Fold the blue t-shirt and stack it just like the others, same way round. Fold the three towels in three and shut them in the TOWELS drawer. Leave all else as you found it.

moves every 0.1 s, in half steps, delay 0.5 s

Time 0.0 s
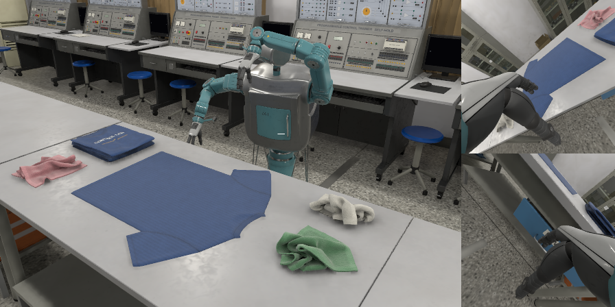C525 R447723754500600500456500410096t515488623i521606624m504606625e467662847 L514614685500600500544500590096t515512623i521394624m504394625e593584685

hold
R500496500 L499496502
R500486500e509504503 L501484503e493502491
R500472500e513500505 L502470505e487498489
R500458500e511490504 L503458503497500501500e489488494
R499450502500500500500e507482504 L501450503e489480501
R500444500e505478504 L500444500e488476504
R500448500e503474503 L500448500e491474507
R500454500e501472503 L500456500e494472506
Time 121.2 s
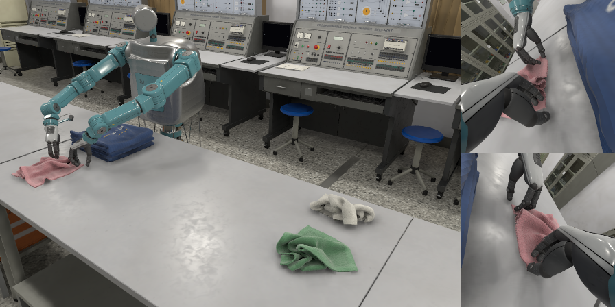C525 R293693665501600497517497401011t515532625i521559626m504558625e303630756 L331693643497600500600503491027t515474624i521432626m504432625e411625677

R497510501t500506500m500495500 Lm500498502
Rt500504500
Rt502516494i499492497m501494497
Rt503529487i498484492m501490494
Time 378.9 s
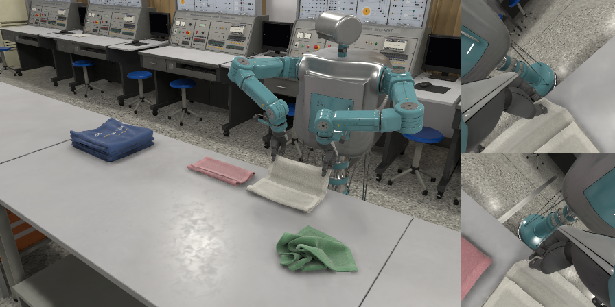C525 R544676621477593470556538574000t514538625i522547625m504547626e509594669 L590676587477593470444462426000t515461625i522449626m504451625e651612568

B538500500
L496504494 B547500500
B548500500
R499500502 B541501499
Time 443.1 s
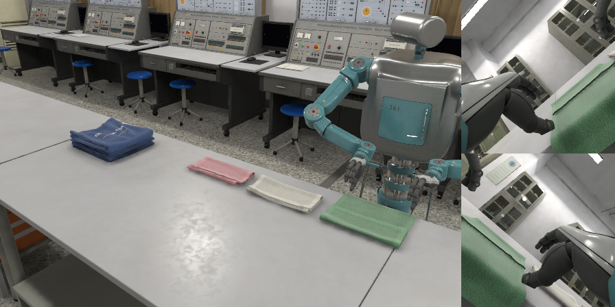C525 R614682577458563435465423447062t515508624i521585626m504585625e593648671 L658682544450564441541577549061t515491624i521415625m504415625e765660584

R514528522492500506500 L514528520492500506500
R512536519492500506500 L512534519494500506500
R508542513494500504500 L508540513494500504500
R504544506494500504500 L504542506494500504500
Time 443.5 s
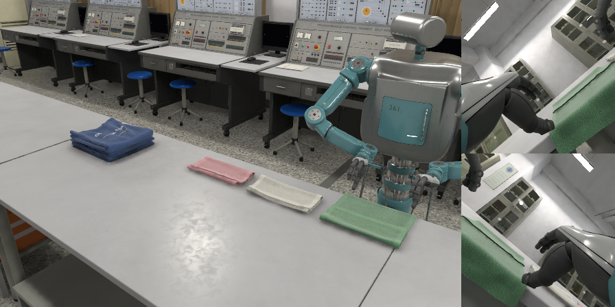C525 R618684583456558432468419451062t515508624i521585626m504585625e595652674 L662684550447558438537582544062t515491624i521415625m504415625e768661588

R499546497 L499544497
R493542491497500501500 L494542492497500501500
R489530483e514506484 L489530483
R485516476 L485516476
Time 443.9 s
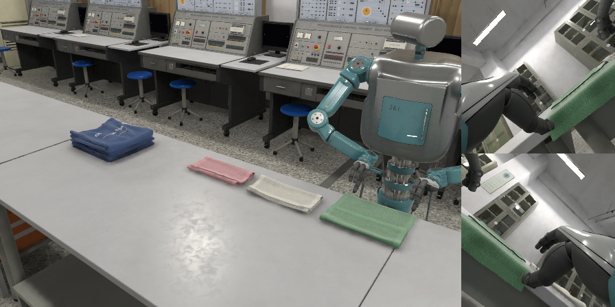C525 R620692587453552428471415457062t515508624i521585626m504585625e599656675 L665692554445552435534585539062t515491624i521415625m504415625e769663592

R481506470 L481508470
R477502469 L478502467
R478500467 L478500467
R479498469 L481498470
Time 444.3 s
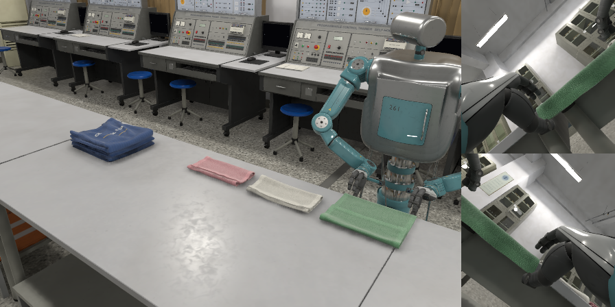C525 R619700585453550427473413458062t515508624i521585626m504585625e604659674 L663699551444550434533587538062t515491624i521415625m504415625e764665593

R488494481 L488496481
R496494494 L494492492
R502492501 L500490500
R501490503 L503490503
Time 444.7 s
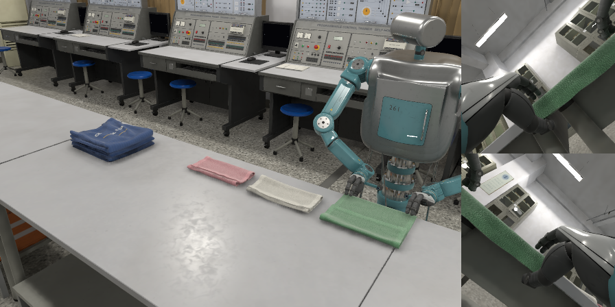C525 R615700579453550427472413458062t515508624i521585626m504585625e604658670 L659700545444550434533587538062t515491624i521415625m504415625e760666591

R504490508 L506492506
R505490510 L507490509
R507490509 L507490511
R506490508 L506490508
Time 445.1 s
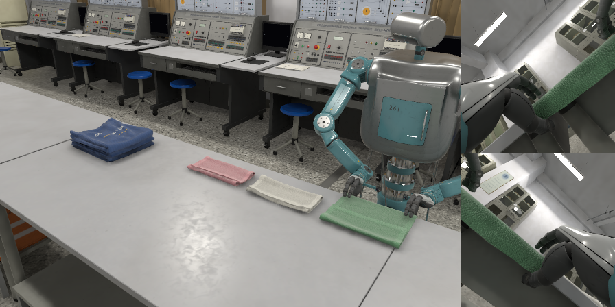C525 R613699576453550427472414458062t515508624i521585626m504585625e604657669 L657698543444550434533587538062t515491624i521415625m504415625e758666590

R504490508e492494499 L504490506502500501500
R504488506503500499500 L502488505503500499500
R503488503 L502488505
R501488503503500499500 L501488504503500499500
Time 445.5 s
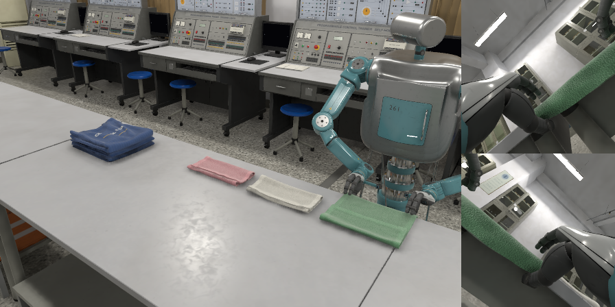C525 R614697578453550428472414458062t515508624i521585626m504585625e603657670 L659696545444550434533586538062t515491624i521415625m504415625e761665590

R502488501503500499500 L501488503503500497500
R500488500503500497500 L500488500
R500490500503500497500 L500490500503500499500e503492491
R500490500 L500490500503500499500
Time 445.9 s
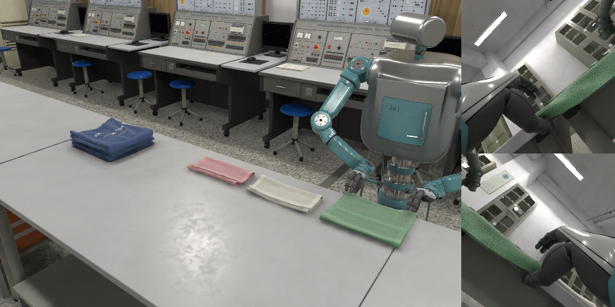C525 R615694579453551428472414457062t515508624i521585626m504585625e601655671 L659693546445552435533586539062t515491624i521415625m504415625e762665590

R500490500503500499500 L500490500503500499500
R500492500 L500492500503500497500
R500492500503500499500 L501492498
R499492497 L499492497
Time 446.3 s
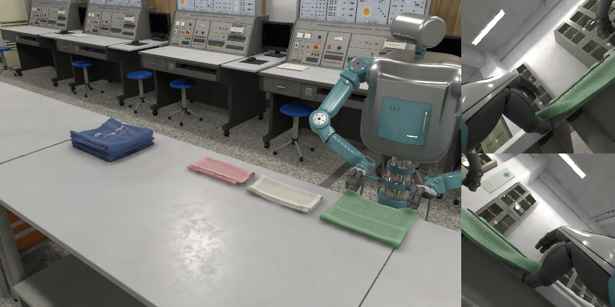C525 R615692579454554429470416455062t515508624i521585626m504585625e599654671 L659691546445554436535584541062t515491624i521415625m504415625e764664589

R499492497503500499500 L499494497501500498500
R498494499 L498494499503500499500
R498494499 L498494499503500499500
R499494497501500498500 L498494499
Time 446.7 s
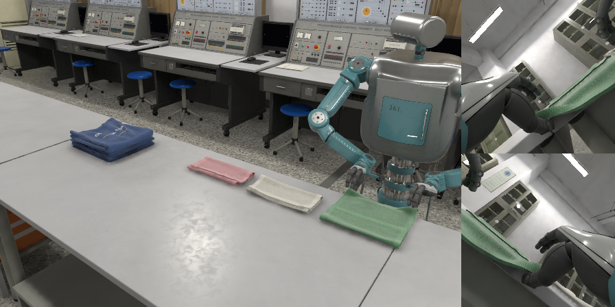C525 R615690579454555430470417454062t515508624i521585626m504585625e598653672 L660689546446556436536583542062t515491624i521415625m504415625e764663588

hold
R500498500
hold
hold
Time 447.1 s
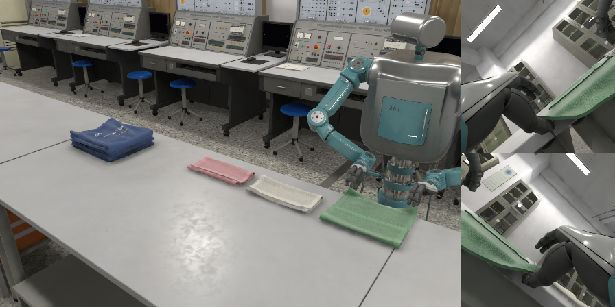C525 R615689579455556431469417453062t515508624i521585626m504585625e597653672 L659688546447557437537582543062t515491624i521415625m504415625e765662588

Rt500504500i500498500m500497500 Lt500495500i500503500m500503500
R501500503t500506500i500496500m500495500 L502500501t500493500i500505500m500505500
Rt500506500i500496500m500495500 L501500503i500505500m500505500
R503500503t500505500i500495500m500495500 L503500503t500495500i500505500m500505500
Rt500504500i500495500m500495500 Lt500496500i500505500m500505500
R501500503t500504500i500495500m500495500 L501500503i500505500m500505500
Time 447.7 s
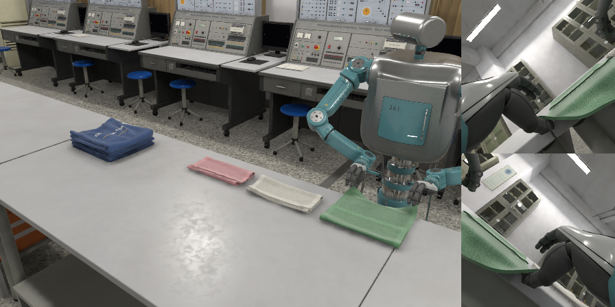C525 R615688579455557431469418453059t515510624i521584626m504584625e597652672 L659688546447557437537582543058t515490624i521416625m504416625e765662588

R501500503t500503500i500495500m500495500 L501500503t500497500i500505500m500505500
R501500503t500504500i500494500m500495500 L501500503t500497500i500505500m500505500
R503500503i500494500m500495500 L503500503t500497500i500505500m500505500
Rt500504500i500494500m500495500 Lt500496500i500505500m500505500
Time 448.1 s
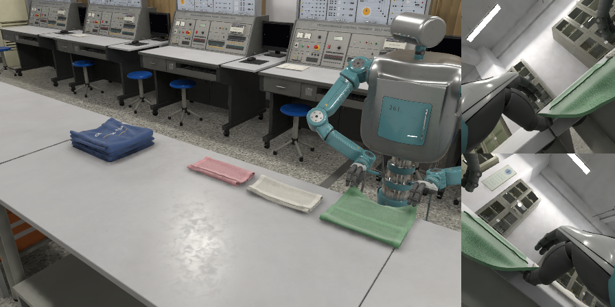C525 R615688580455557431469418453047t515516624i521578626m504578625e597653672 L660688546447557437537582543046t515483624i521423625m504423625e765662588

R501500503t500504500i500494500m500495500 L501500503i500505500m500505500
R501500503i500494500m500495500 L501500503t500496500i500505500m500505500
R501500503t500504500i500494500m500495500 L501500503t500496500i500505500m500505500
R501500503t499504500i500494500m500495500 L503500503t500496500i500505500m500505500
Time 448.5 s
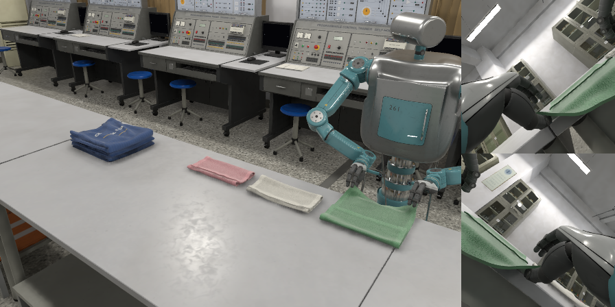C525 R616688580455557431469418453038t516519624i521572626m504572625e597653672 L660688547447557437537582543037t515481624i521428625m504428625e765662588

R501500503t499504500i500494500m500495500 Lt500496500i500505500m500505500
R503500503t500504500i500494500m500495500 L501500503t499496500i500505500m500505500
Rt500504500i500493500m500495500 Lt499496500i500505500m500505500
Rt500505500i500493500m500495500 Lt500496500i500505500m500505500
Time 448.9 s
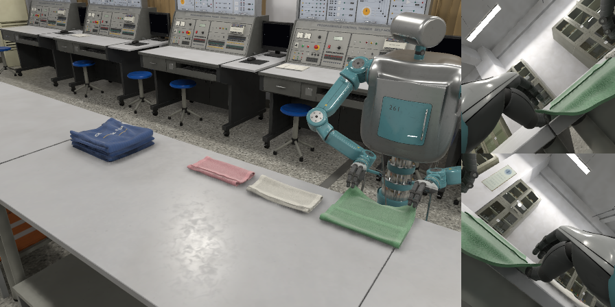C525 R616688581455557431469418453026t516524624i521564626m504565625e597653673 L660688547447557437537582543026t516476624i521435625m504435625e766662588

Rt500505500i500493499m500495500 Lt500496500i500505500m500505500
Rt500505500i500493499m500494500 Lt500496500i500505500m500505500
Rt500505500i500494499m500494500 Lt500495500i500505500m500505500
Rt500505500i500495499m500494500 Lt500495500i500506500m500505500
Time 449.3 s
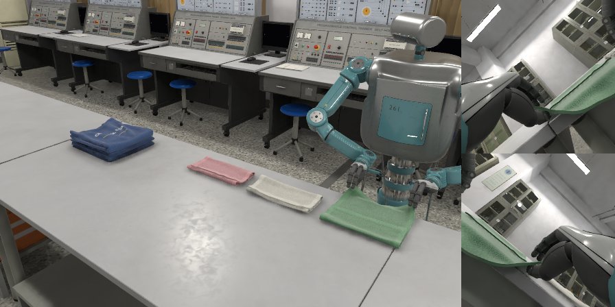C525 R616688581455557431469418453016t515528624i521558626m504560626e597653673 L661688548447557437537582543017t515472624i521440625m504440625e766662589

Rt500505500m500494500 Lt500495500i500506499m500506499
Rt500507500m500494500 Lt500495500i500506499m500506500
Rt500509498i499494498m500497498 Lt500494500
Rt502523492i498485494m501492495 Lt500497499i500502499m500501499
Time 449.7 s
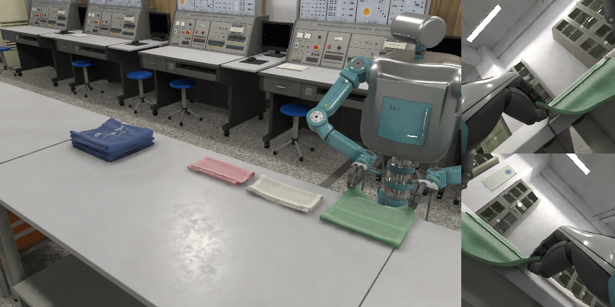C525 R616688581455557431469418453003t515533625i521550626m504553626e597653673 L661688548447557437537582543005t515466624i521446626m504447626e766662589

Rt504535484i497477488m501487492 Lt501483495i499511496m500506497
Rt504538481i496475486m501485492 Lt503470488i497519491m501511494
Rt504538481 Lt505462481i496525487m501514492
hold
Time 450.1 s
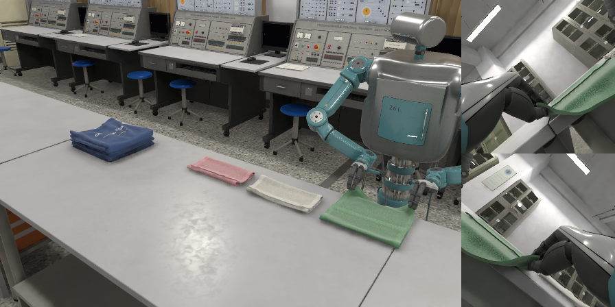C525 R616688581455557431469418453001t515534626i521550626m504550627e597653673 L661688548447557437537582543000t515465625i521449626m504451627e766662589

Lm501514492
hold
R498498499502500501500
R498494499505502498500 L501494498503500497500
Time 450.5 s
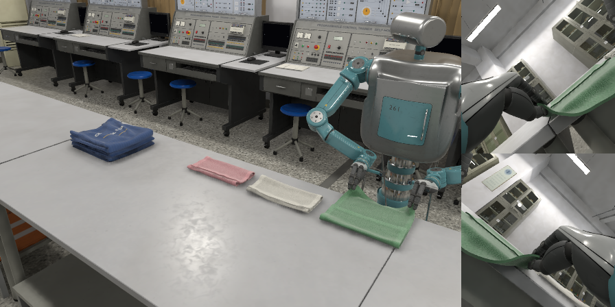C525 R616688581455557431469418453000t516535625i522549625m506550627e597653673 L661688548447557437537582543000t515463625i522451625m505452626e766662589

R497486497508502494500 L499486496509500493500
R493480496513500492500e482480496 L496478492512500489500
R492476493516500491500e477474494 L495476490515500488500
R491472490519500488500e477472494 L494472487518500485500
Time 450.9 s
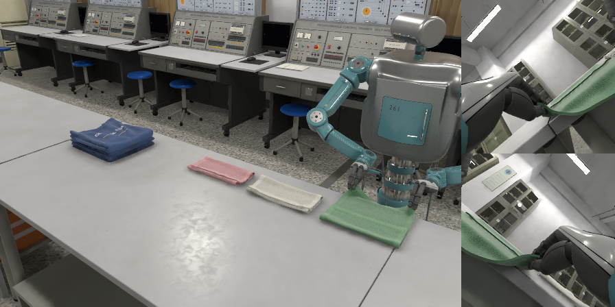C525 R616688581455558432468418452000t516535625i522550625m506550627e597653673 L661688548447557437537582544000t515463625i522451625m503452626e766662589

R489468488524500485500e477468494 L493468485521500482500
R486466485527500484500e476464490 L491466484524500481500
R485468482527500482500e479462487 L489468483526500479500
R484472480527500482500e482462483 L488474481526500479500
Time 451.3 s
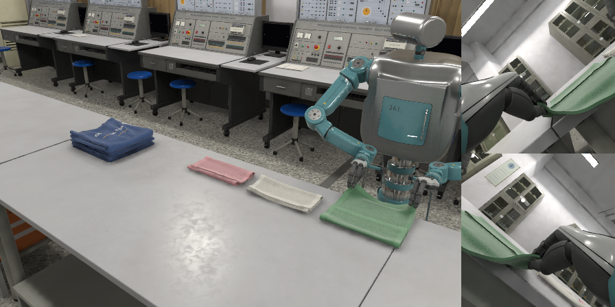C525 R615684580459567438463426444000t516535625i522549625m506550627e594649672 L660684546452567443543574551000t515463625i522451625m503452626e767660585

R484474480525500483500e485464482 L486476478524500481500
R487480483522500484500 L488482481521500482500i496524487
R488484485519500488500 L489486483518500485500
R492488487514500490500 L491490489514500490500
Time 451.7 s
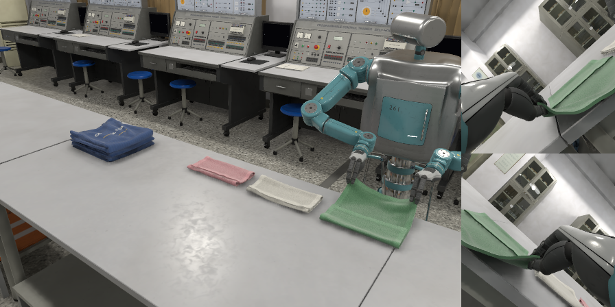C525 R613679578467580451456440433000t516535625i522549625m506550627e589642670 L659678544461580454552560561000t515463625i522451625m503453626e764654577

R493492489511500493500 L493492489509500493500
L496496494506500496500
R499498497
hold
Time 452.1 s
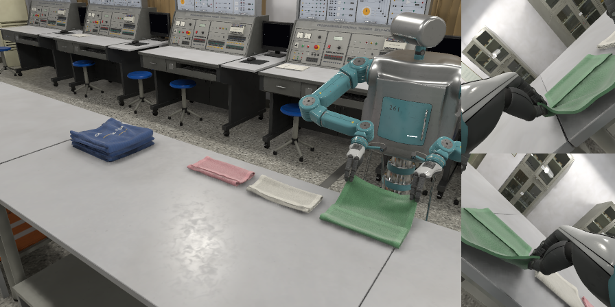C525 R610674574477591466450459424000t516535625i522549625m505550627e586636667 L656674540473591468559541569000t515463625i522451625m504453626e757649570

hold
B501500500
B508500500
B522500500
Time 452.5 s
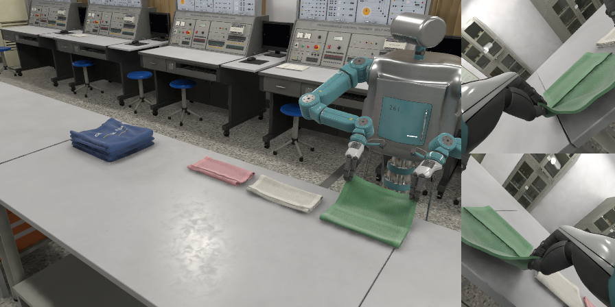C525 R609673573479593469449463422000t516535625i522549625m505550627e586634665 L656673539476593472560537571000t515463625i522451625m504453626e755647568

L497502497 B538500500
B547500500
B548500500
B542500500
R501498503 B529500500
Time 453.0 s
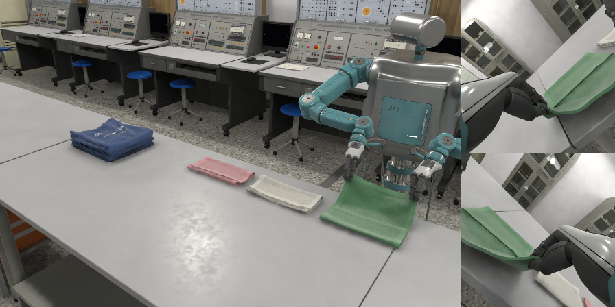C525 R606673569479593469449462423000t516535625i522549625m505550627e584634662 L652673534476593471560538571000t515463625i522451625m504453626e753647564

B513500500
hold
hold
hold
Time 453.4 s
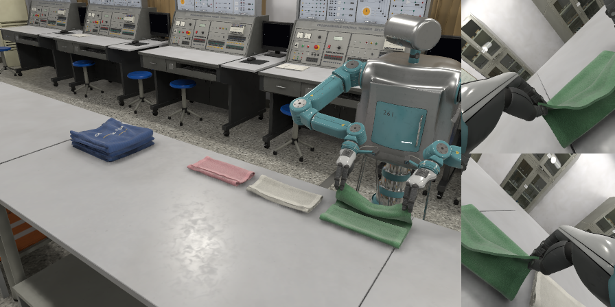C525 R593674552479593469449463422000t516535625i522549625m505550627e572634645 L639674518476593472560537571000t515463625i522451625m504453626e740647548

hold
hold
hold
hold
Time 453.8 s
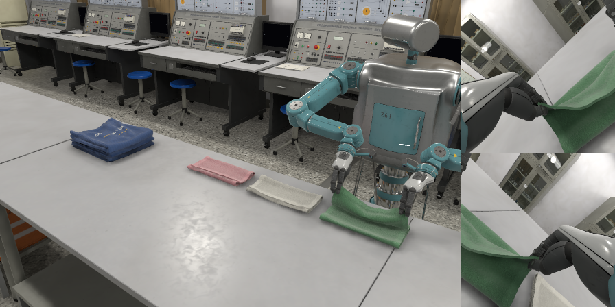C525 R593673551479593469449463423000t516535625i522549625m505550627e570634643 L639673517476593471560537571000t515463625i522451625m504453626e738647545

hold
R499502497503500499500 L499502497503500497500
R497502497506500496500 L498502495506500496500
R494502494509502493500 L494504492509498493500
